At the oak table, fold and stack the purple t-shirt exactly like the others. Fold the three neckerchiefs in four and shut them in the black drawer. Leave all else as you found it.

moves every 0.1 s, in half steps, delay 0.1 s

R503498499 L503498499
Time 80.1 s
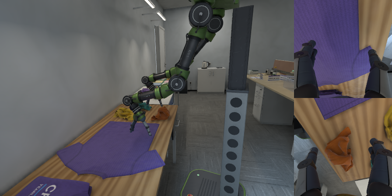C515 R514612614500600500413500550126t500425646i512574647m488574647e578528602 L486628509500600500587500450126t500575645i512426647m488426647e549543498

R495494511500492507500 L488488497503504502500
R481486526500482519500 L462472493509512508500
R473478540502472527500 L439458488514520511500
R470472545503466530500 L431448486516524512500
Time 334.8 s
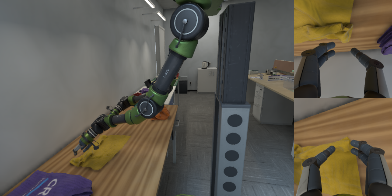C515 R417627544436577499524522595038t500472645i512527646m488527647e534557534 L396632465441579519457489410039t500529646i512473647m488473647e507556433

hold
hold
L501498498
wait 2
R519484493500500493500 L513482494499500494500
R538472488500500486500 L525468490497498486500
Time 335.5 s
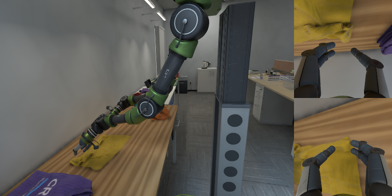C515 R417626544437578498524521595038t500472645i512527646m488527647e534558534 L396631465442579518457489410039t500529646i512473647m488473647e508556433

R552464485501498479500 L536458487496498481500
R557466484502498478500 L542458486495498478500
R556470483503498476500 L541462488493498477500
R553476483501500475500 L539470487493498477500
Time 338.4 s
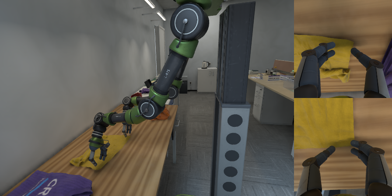C515 R458644533498600500525500597038t500472645i512527646m488527647e542562528 L427644453499600500457500410039t500529646i512473647m488473647e507556433

L504522498499504497500
R503508499
hold
hold
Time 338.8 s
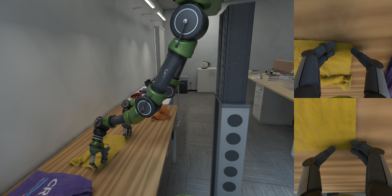C515 R458648533500600500524500597038t500472645i512527646m488527647e540561529 L427648453500600500455500411039t500529646i512473647m488473647e505555434

hold
hold
R501502498 L501500498
R501504498 L501502498
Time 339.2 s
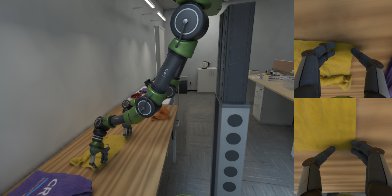C515 R458648533500600500524500597038t500472645i512527646m488527647e540561529 L427648453500600500455500411039t500529646i512473647m488473647e505555434

R501506498 L501504498
R503506499 L503504499
R503508499 L503504499
R503508499 L503504499
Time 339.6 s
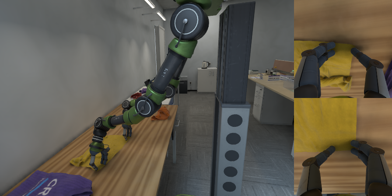C515 R458649533500600500524500597038t500472645i512527646m488527646e539561529 L427649453500600500455500411039t500529646i512473647m488473647e504554434

R503508499 L501504498
L501506498
L500506500
R503506499 L500508500
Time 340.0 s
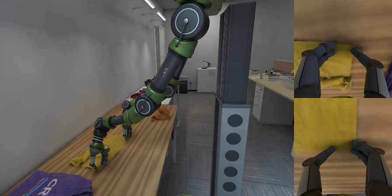C515 R458649533500600500524500597038t500472645i512527646m488527646e539560529 L427649453500600500455500411039t500528646i512473647m488472647e503553434

Ri500501501
Rm500501501
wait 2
R502506497t500504500i500496500m500496500 L504506500t500495500i500505500m500505500
R501506494m500495500 L505504503
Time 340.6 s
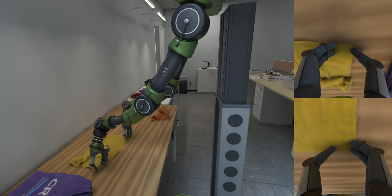C515 R458649533500600500524500597037t500472645i512526646m488526646e539560529 L427649453500600500455500411037t500527645i512474646m488473646e503553435

R501506491t500504500i500495500 L506504506t500495500
R501506491t500504500i500496500m500496500 L507504507t500495500i500504500m500504500
R502506489t500504500i500496500m500496500 L507504507t500496500i500504500m500504500
R502504489t500504500i500496500m500496500 L509504508t500496500i500504500m500504500
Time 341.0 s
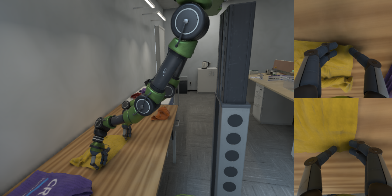C515 R457649532500600500524500597026t500478645i512521646m488521646e539560529 L427649454500600500455500411025t500521645i512480646m488479646e503553435

R502504489t500504501i500496501m500496501 L509504508t500496500i500504500m500504500
R502504489t500503501i500496501m500496501 L509506508t500496501i500504501m500504501
R502506489t500504500i500496500m500496500 L509506508t500496501i500503501m500504501
R502506489t500504500i500495500m500495500 L509506508t500496500i500504500m500504500
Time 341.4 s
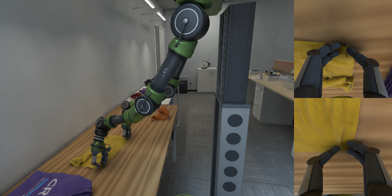C515 R457649530500600500524500597016t500483645i512517647m488516647e539560528 L428649456500600500455499411015t500517646i512485646m488485646e504553436

R502506489t500504500i500495500m500495500 L509506508t500495500i500504500m500505500
R500506488t500504500i500496500m500496500 L507506507t500495500i500504500m500504500
R502506489t500504500i500496500m500496500 L507504507t500496500i500504500m500504500
Rt500503501i500496501m500496501 L507506504t500498500i500504500m500504500
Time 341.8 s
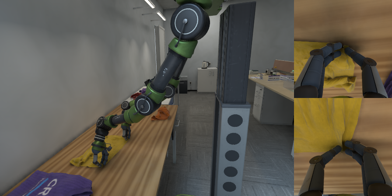C515 R457649529500600500524500597005t500489645i512512646m488511646e538560528 L429649457500600500455499411005t500512645i512490646m488490646e504553436

Rt500503501m500496501 Lt500501500i500504500m500505500
Rt500504500i500495500m500495500 Li500504500m500505500
Rt500505500i500494500m500494500 Li500504500m500505500
Rt500501500i500494500m500494500 L504504498i500504500m500505500
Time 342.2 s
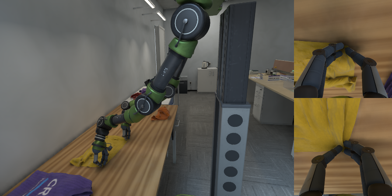C515 R456649529500600500524500597000t500491646i512508647m488508647e539560528 L429649458500600500455500411002t500513645i512494646m488494647e504553436

Ri500494500m500499500 Lt500501500i500504500m500505500
Ri500493499m500499499 Li500505500m500505500
Rt500511495i500493496m500491496 Lt500496499i500503499m500503499
Rt500519491i500488493m500485493 Lt500486494i500509495m500509495
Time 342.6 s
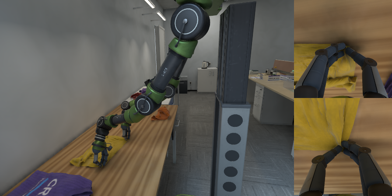C515 R456649529500600500524500597000t500491646i512504647m488507647e539560528 L429649458500600500455500411000t500514645i512498647m488498647e504553436

Rt500525486i500483490m500480490 Lt500478489i500515491m500515491
Lt500477489i500516491m500517491
Lt500478489m500517491
hold
R506502499 L506500499
R510478499500500507500 L512478496501498506500
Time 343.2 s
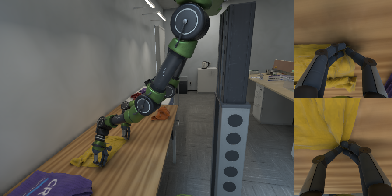C515 R457649528500600500524500597000t500493645i512503646m488505646e539560528 L429649457500600500455500411000t500512644i512498646m488498646e504553436

R515452498500500514500 L520452494504498512500
R518428497499500521500 L528428494506498518500
R521418497499500521500 L531416491504500519500
R520416498499500521500 L531416491504500519500
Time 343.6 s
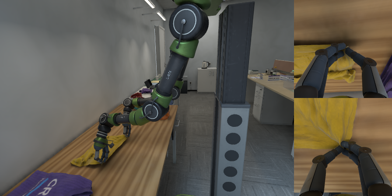C515 R459639528491600499523503597000t500493645i512504646m488503646e550564525 L432640457492600502456498410000t500512644i512498646m488498646e517561430

R517418499499500521500 L529418492504500519500
R515420498499500521500 L526420493504498519500
R515420498499500521500 L525420494504498519500
R515420498499500521500 L525420494506498518500
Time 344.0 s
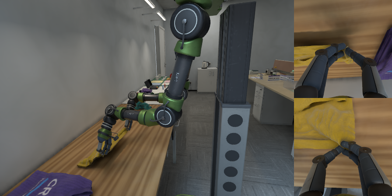C515 R461626528478598499523506597000t500493645i512504646m488503646e561566523 L436626456480598505457496410000t500512644i512498646m488498646e529565424

R517420499499500521500 L526420493506500518500
R517420496498500522500 L526418493504500519500
R515420498498500522500 L525418494504500519500
R515418498499500521500 L525420494504498519500
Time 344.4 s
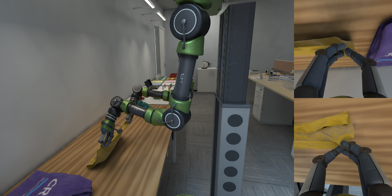C515 R463612527466594498522510597000t500494645i512503646m488503646e569567521 L440612455470595508457494410000t500512644i512498646m488498646e537567419

R515418498499500521500 L522420495504498519500
R515420498499500521500 L520420494504498519500
R515420498499500521500 L522420495506498518500
R515420498499500521500 L522418495506500518500
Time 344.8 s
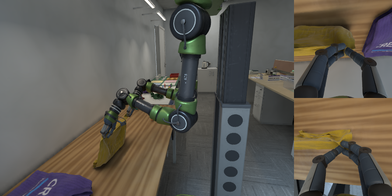C515 R465598527455589497520513597000t500494644i512503646m488503646e575567519 L443598454459591510459492409000t500512644i512498646m488498646e542567416

R515418498498500522500 L522418495506500520500
R514420497498498522500 L520418494506500520500
R514420497499498521500 L520420494504498519500
R514420497499500521500 L519420496504498519500
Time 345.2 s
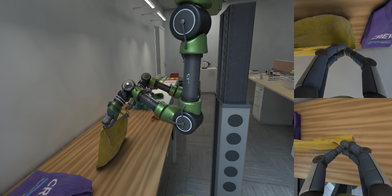C515 R467584527444583496518517597000t500494644i512503646m488503646e579567518 L447584453449585513460491409000t500512644i512498646m488498646e547567413

R514420500499500521500 L519420496504498519500
R513420498498500522500 L519418496506498518500
R514420497498500522500 L519418496506498518500
R514420497498500522500 L519418496504500519500
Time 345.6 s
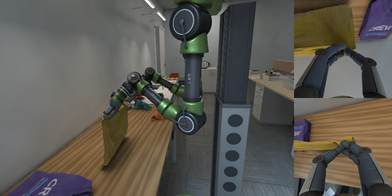C515 R469570527434575495516520597000t500494644i512503646m488503646e581567516 L449570453440579515463489408000t500512644i512498646m488498646e548567411

R515420498499500521500 L519420496504500519500
R514418497499500521500 L519420496504500519500
R514418497499500521500 L518418494504498519500
R513418498498500522500 L518418494504498519500
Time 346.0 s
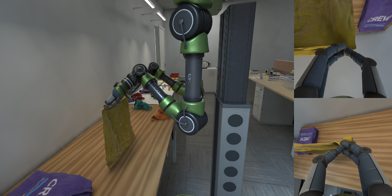C515 R471556526426567495513522597000t500494644i512503646m488503646e582567515 L452556452432571517464488407000t500512644i512498646m488498646e549567411

R513424498499500521500 L518422494506498518500
R510446499499500516500 L514446497504500512500
L508472498502500508500
L504490498
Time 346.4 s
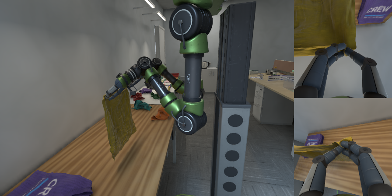C515 R472546526420559494511524597000t500494644i512503646m488503646e582567515 L454546452426565518466487407000t500512644i512498646m488498646e548567411

hold
hold
hold
hold
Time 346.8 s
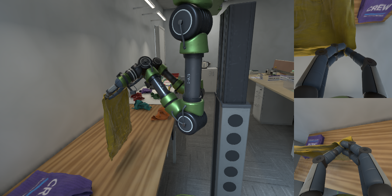C515 R472546526419559494511524597000t500494644i512503646m488503646e583567515 L454546452426564518466487407000t500512644i512498646m488498646e548567411

hold
hold
hold
hold
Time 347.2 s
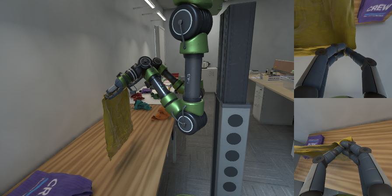C515 R472546526419559494511524597000t500494644i512503646m488503646e583567515 L454546452426564518466487407000t500512644i512498646m488498646e548567411

hold
hold
hold
hold
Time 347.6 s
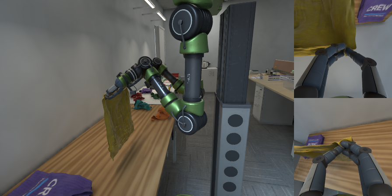C515 R472546526419559494511524597000t500494644i512503646m488503646e583567515 L454546452426564518466487407000t500512644i512498646m488498646e548567411

hold
hold
hold
hold
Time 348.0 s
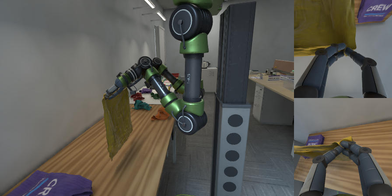C515 R472546526419559494511524597000t500494644i512503646m488503646e583567515 L454546452426564518466487407000t500512644i512498646m488498646e548567411

hold
hold
hold
hold
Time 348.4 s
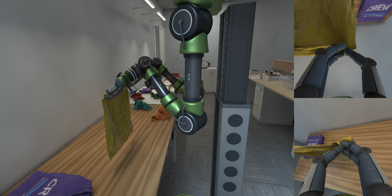C515 R472546526419559494511524597000t500494644i512503646m488503646e583567515 L454546452426564518466487407000t500512644i512498646m488498646e548567411

hold
hold
hold
hold
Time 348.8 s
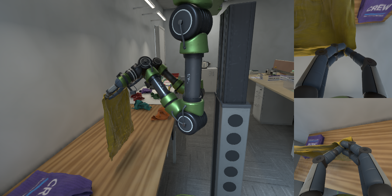C515 R472546526419559494511524597000t500494644i512503646m488503646e583567515 L454546452426564518466487407000t500512644i512498646m488498646e548567411

R493512500 L492514502
R483526504 L482528506
R475536506500498500500 L475540506
R472540506t500521488 L472542506
R462546507501500498500 L464548508499500497500
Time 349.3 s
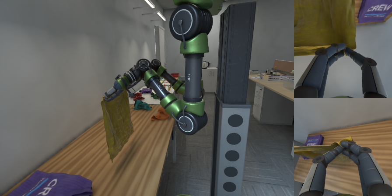C515 R469550527419559494510524597000t500494644i512503646m488503646e582567515 L451550453426564518466487407000t500512644i512498646m488498646e549567411

R454552509501502494500 L455552512500498496500
R448556512500504493500 L447556514501498494500
R445558513501504491500 L442558513500498493500
R442558513500504493500 L442558513500498493500
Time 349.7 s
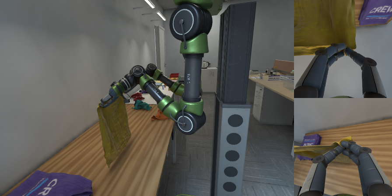C515 R461560529421561495512523597000t500494644i512503646m488503646e577567518 L443560455427566518466488407000t500512644i512498646m488498646e546567414

R443558512501504491500 L443558512500498493500
R445558513500504493500 L445556513500498493500
R445558513500504493500 L445558513501498491500
R445558513500504493500 L445558513501498491500
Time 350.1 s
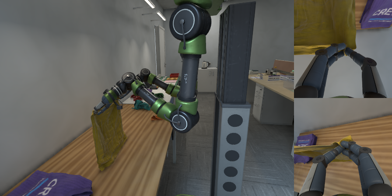C515 R451570531424565497515523596000t500494644i512503646m488503646e570567521 L432570457430570517467489406000t500512644i512498646m488498646e540567418

R443556512501504491500 L445558513
R443556512501504491500 L443558512500498493500
R445558513501504491500 L443558512500498493500
R444558515500504493500 L443556512500498493500
